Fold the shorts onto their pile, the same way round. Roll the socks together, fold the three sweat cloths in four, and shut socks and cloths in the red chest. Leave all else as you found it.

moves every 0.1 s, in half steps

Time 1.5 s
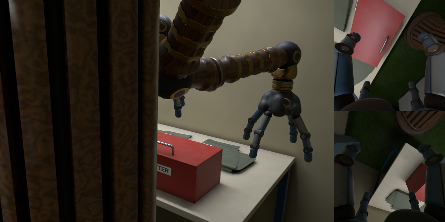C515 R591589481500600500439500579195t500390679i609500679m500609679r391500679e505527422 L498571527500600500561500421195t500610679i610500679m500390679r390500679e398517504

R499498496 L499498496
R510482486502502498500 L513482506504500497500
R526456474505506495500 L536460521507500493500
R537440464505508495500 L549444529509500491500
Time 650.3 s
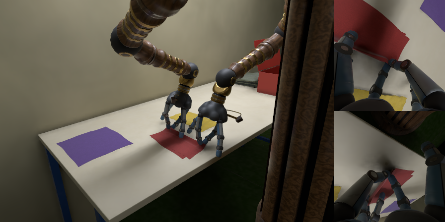C522 R534626479466593484416462461000t500490680i616500677m500509680r384500677e639522542 L500626520465593485414462464000t500511681i616500677m501493681r384500677e467516456

hold
hold
R499500496
hold
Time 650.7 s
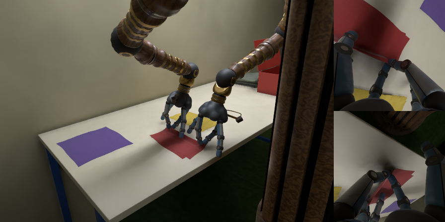C522 R534626479466593484416462461000t500490680i616500677m500509680r384500677e639522542 L501626521465593485414462464000t500511681i616500677m501493681r384500677e467516456

hold
hold
R504494500t500520487i502500499m500471479r497500498 L504496500t500477485i503500499m499530479r498500499
R507490501t500506493i514500492m500488489r485500492 L507492501t500492492i514500493m499512490r486500493
R508488503t500491498i521500488m500508497r476500485 L508488503t500508497i522500488m499487500r483500491
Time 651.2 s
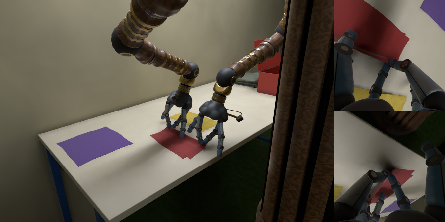C522 R535625479466593484416463461000t500490679i619500676m500509680r381500675e640521542 L501625521465593485414462464000t500511681i619500675m501493681r381500675e468516456

R511488506t500487500i522500487m500516499r478500486 L511486506t500513500i517500490m499483499r478500486
R514484509t500483502i518500487m500519501r484500489 L515482511t500515500i516500489m499479499r484500489
R517482510t500490502i511500491m500513503r490500492 L518480512t500509501i507500494m500487500r486500489
R511488506t500496500m500505501r494500495 L511486506i508500494m500495500
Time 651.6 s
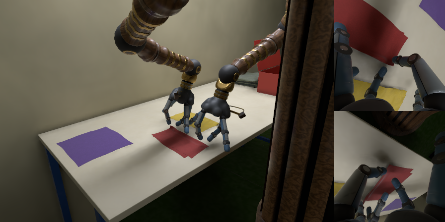C522 R538622482466593484416462461030t500475679i643500660m500525678r356500660e643516543 L504622524465593485415462464030t500525679i638500664m500475678r357500661e470515458

R505496502
Rt500501500r496500496 Lt500499500i505500496r497500497
Ri501500499 Li505500496
hold
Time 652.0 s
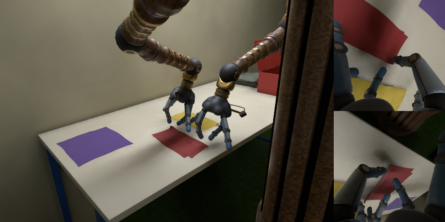C522 R539622482466593484416462461031t500475679i645500658m500525679r357500660e644515543 L505621524465593485415462464030t500525679i644500659m500475679r357500660e470514458

hold
R500498496
R499496496 L500498496
hold
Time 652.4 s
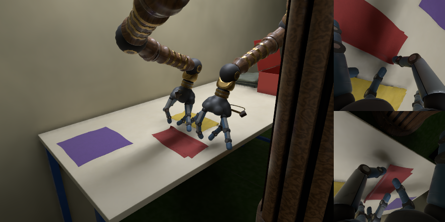C522 R539622482466593484416462461030t500475679i646500657m500525679r357500660e643515543 L505621524465593485415462464030t500525679i646500658m500475679r357500660e470514458

hold
hold
R508480499 L502480506e505486507
R516460502 L507460512e507476512
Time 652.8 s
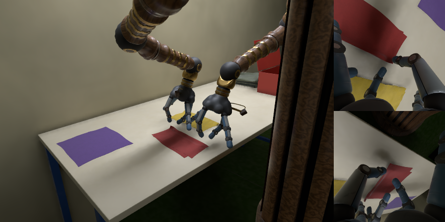C522 R540619482466593484416462461030t500475679i646500657m500525679r357500660e644514543 L505619525465593486415462464030t500525679i646500658m500475679r357500660e470513459

R517454504r495500496 L508452514e507474512
R512454504501500497500 L503454512
R492454501503500492500r497500497 L475456502503500492500
R467454498507500486500 L446460489507500484500
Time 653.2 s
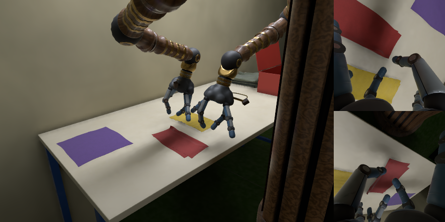C522 R540609484469594486415466461030t500475679i646500657m500525679r354500657e644506546 L503609527469594487413466464030t500525679i646500658m500475679r357500660e467508459

R453454495508500482500 L429462485508498482500
R451454496509500479500 L431462484507498480500e415480448
R456454498510500481500e386464533 L436462485507500480500
R461454499510500481500e392464526 L438460486508500482500
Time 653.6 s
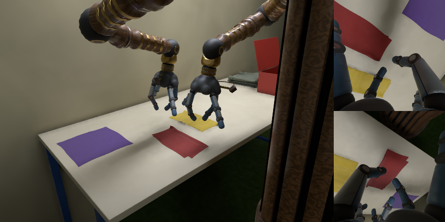C522 R530599484483598492411482459030t500475679i646500657m500525679r354500657e620501554 L488601524483598493409481462030t500525679i646500658m500475679r357500660e447503447

R461452499508500482500e392464515 L438460486508500482500
R458452497508498482500 L438462484508500482500
R456454498510498481500 L435464483507500480500
R458458497509500484500 L438466486506500483500
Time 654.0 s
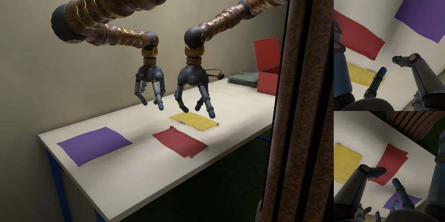C522 R522588484497600498409497458030t500475679i646500657m500525679r354500657e597492556 L475593522497600499408497462030t500525679i646500658m500475679r357500660e432502433

R473474498505500491500 L462478491504500490500
R495492498503500497500
L506498498
hold
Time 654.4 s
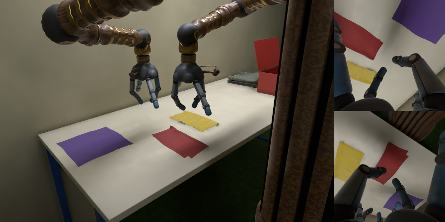C522 R520586485500600500409500458030t500475679i646500657m500525679r354500657e590490556 L472591521500600500408500462030t500525679i646500658m500475679r357500660e428502428

hold
R499498496
R496498495 L497500497
hold
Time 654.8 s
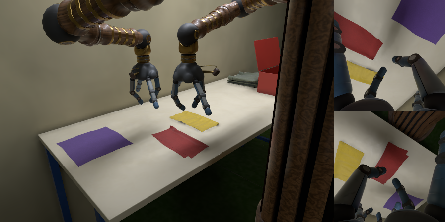C522 R520586484500600500409500458030t500475679i646500657m500525679r354500657e590490556 L472591521500600500408500462030t500525679i646500658m500475679r357500660e428502428

hold
hold
R487498510500488500500t500494500m500505500 L468494485500488500500t500506500m500495500
R470498523500476500500t500491500m500508500 L436490474500476500500t500509500m500491500e475498465
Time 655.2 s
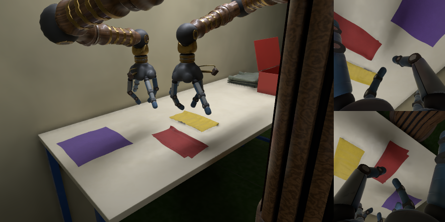C522 R518586486500600500412500452035t500473679i646500657m500527679r354500657e589489556 L467591520499600500410499456034t500527679i646500658m500473679r357500660e427502426

R464498528500474500500 L422490471499472498500m500492500e471492460
R464498528500474500500 L423490470499472498500
R465498527500472500500 L426490471500472500500
R468498528500472500500 L429488473501474502500
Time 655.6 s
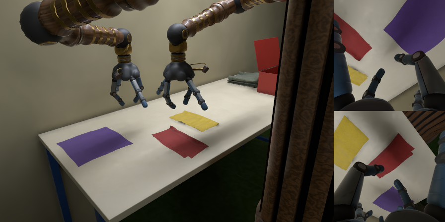C522 R510586493501600500424500435047t500467679i646500657m500533679r354500657e586485556 L450589514500600500422500438047t500533679i646500658m500467679r357500660e420501416

R468498528501474502500e484482498 L428488471500474500500e480494465
R468498528501474502500 L426490471500472500500
R468498528501474502500 L426490471500472500500
R465500527500474500500 L428490471498472501500
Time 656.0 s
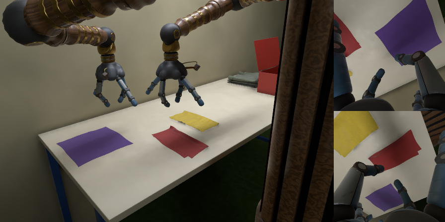C522 R502586500500600499439500421047t500466679i646500657m500533679r354500657e584482556 L434587508501600500437501423047t500533679i646500658m500466679r357500660e415500407

R451500522500472500500 L433494467499472503500e487498467
R437502519501470502500 L439500460501470502500e485500463
R429502516503470501500 L441504455500468500500e486504460
R429502516503470501500 L443504454500468500500e489506461
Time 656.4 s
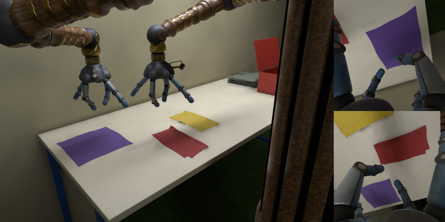C522 R488587504501600500459500409047t500466679i646500657m500533679r354500657e574482553 L420587499500600500457500410047t500533679i646500658m500466679r357500660e412500397

R429502516501470502500 L444502456500470500500e490504465
R431504517501470502500 L444502456500470500500
R432504519501470502500 L444502456498470501500
R429502518501470502500e445510477 L444502458498468501500
